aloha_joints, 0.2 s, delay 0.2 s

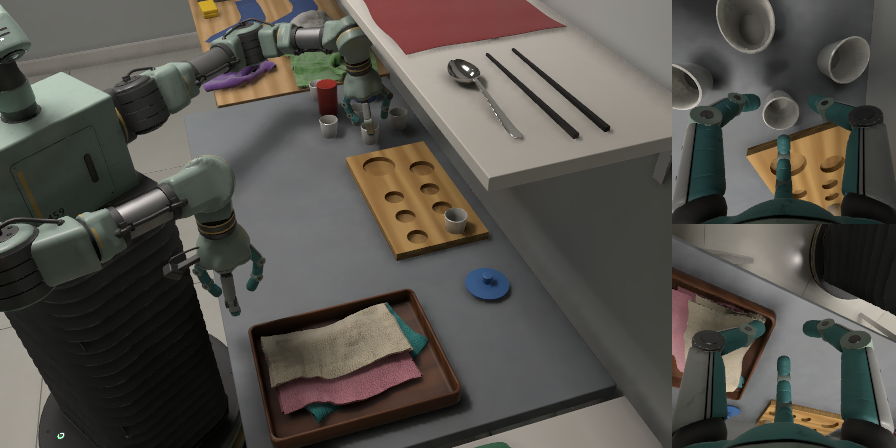R joints 105 4 -94 89 -109 105 90, 461 60 114, 0 0 -100, -76 64 0, 50, tips 0 -33 147, 29 16 146, -29 17 146. L joints 110 105 -98 94 -143 119 17, 255 701 60, 6 16 -99, 34 92 17, 62, tips 0 39 146, 33 -19 146, -33 -20 146. Torso joints 243. Base. Camera 1114 -369 899, -52 55 -65, 76 64 -6
[1.913, 1.840, -1.703, 1.640, -2.496, 2.074, 0.290, 0.43, 0.000, 0.039, 0.146, 0.033, -0.019, 0.146, -0.033, -0.020, 0.146, 1.825, 0.078, -1.648, 1.546, -1.898, 1.838, 1.573, 0.35, 0.000, -0.033, 0.147, 0.029, 0.016, 0.146, -0.029, 0.017, 0.146, 0.243, 0.000, 0.000, 0.000]

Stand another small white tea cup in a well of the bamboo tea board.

[1.927, 1.850, -1.774, 1.643, -2.459, 1.990, 0.342, 0.44, 0.000, 0.039, 0.146, 0.033, -0.019, 0.146, -0.033, -0.020, 0.146, 1.825, 0.078, -1.648, 1.546, -1.898, 1.838, 1.572, 0.36, 0.000, -0.033, 0.146, 0.028, 0.016, 0.146, -0.029, 0.017, 0.146, 0.243, 0.000, 0.000, 0.000]
